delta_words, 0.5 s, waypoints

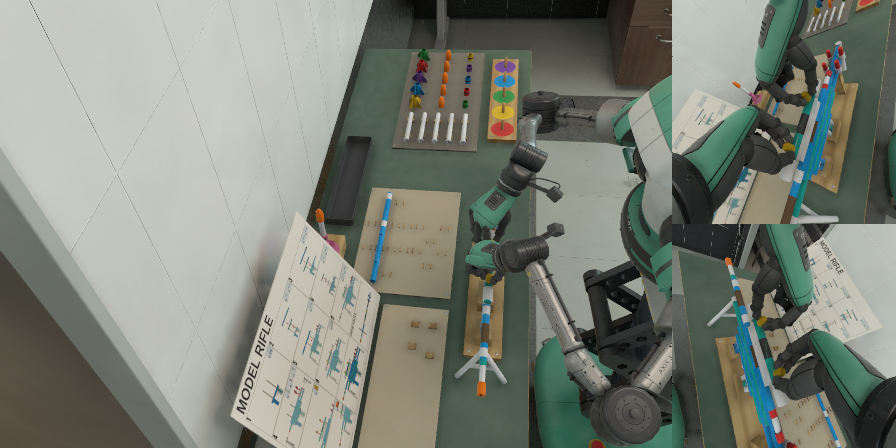R 221 1187 984, 0 100 0, -84 0 -55, 9, tips 15 31 124, 24 55 126, 6 56 126, -10 40 66, -22 39 60. L 201 1186 887, 0 100 0, 55 0 -83, 9, tips 15 -33 125, 24 -58 126, 7 -56 126, -10 -40 66, -21 -39 60. Base. Camera 2188, -9 74 67, 99 12 0

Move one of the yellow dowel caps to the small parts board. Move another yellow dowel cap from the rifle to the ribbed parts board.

R right 0 close 9t502522493i497491496m499491495r500500495l501501495 L right 0 close 9t501486495i499509497m499506497r500500494l500500496 B500500500
